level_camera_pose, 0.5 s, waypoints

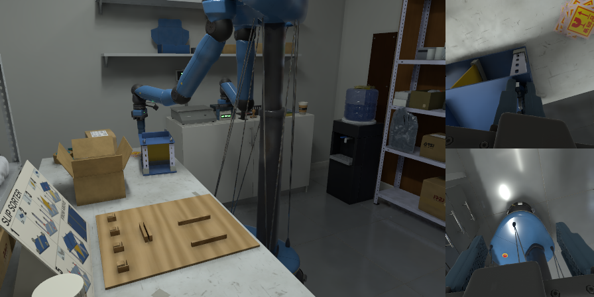R 18 385 2040, 0 100 0, 94 0 35, 94. L -451 394 1690, 0 100 1, 12 -1 99, 12. Base. Camera 573, 0 28 96, 100 0 0
R505596760500600500594500535094 L387598673500600501512499599012 B500500500

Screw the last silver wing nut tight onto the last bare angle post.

L387598673500600500597500526000
